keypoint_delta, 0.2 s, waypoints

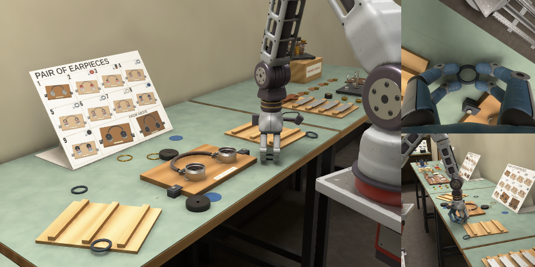R 191 519 1216, 0 100 0, -15 0 -99, 26, tips 19 -22 130, 18 20 130, -18 20 130, -18 -20 130. Camera 1336, -1 34 94, 100 2 0

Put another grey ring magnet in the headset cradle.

R499493499499500496501500505t500501500i500497499m500498499r500503498
